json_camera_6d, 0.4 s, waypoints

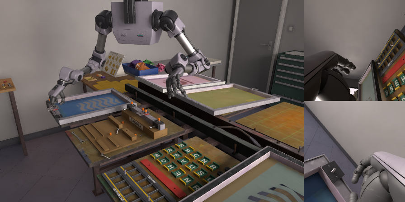R -606 33 1538, 1 93 37, -60 30 -74, 7, tips 15 31 109, 22 63 110, 5 43 74, -11 40 66, -27 37 60. L 127 -28 1128, 33 90 -28, 68 -1 74, 96, tips 15 12 123, 26 -105 124, 5 -106 125, -16 -106 122, -40 -102 103. Base. Camera 668, 0 -93 -36
{"right": {"position": [-0.606, 0.033, 1.538], "rotation": [0.803, 0.217, -0.555, -0.596, 0.302, -0.744], "gripper": 0.007, "thumb": [0.015, 0.031, 0.109], "index": [0.022, 0.063, 0.110], "middle": [0.005, 0.043, 0.074], "ring": [-0.011, 0.040, 0.066], "little": [-0.027, 0.037, 0.060]}, "left": {"position": [0.127, -0.028, 1.128], "rotation": [-0.659, 0.433, 0.615, 0.677, -0.014, 0.735], "gripper": 0.096, "thumb": [0.015, 0.012, 0.123], "index": [0.026, -0.105, 0.124], "middle": [0.005, -0.106, 0.125], "ring": [-0.016, -0.106, 0.122], "little": [-0.040, -0.102, 0.103]}, "base": [0.000, 0.000, 0.000]}

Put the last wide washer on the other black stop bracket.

{"right": {"position": [-0.606, 0.033, 1.538], "rotation": [0.803, 0.218, -0.555, -0.596, 0.301, -0.744], "gripper": 0.007, "thumb": [0.015, 0.031, 0.109], "index": [0.023, 0.063, 0.110], "middle": [0.005, 0.043, 0.074], "ring": [-0.011, 0.040, 0.066], "little": [-0.027, 0.037, 0.059]}, "left": {"position": [0.128, -0.028, 1.128], "rotation": [-0.658, 0.433, 0.616, 0.678, -0.015, 0.735], "gripper": 0.096, "thumb": [0.015, 0.012, 0.123], "index": [0.026, -0.105, 0.124], "middle": [0.005, -0.106, 0.125], "ring": [-0.016, -0.106, 0.122], "little": [-0.040, -0.102, 0.103]}, "base": [0.027, 0.105, 0.076]}
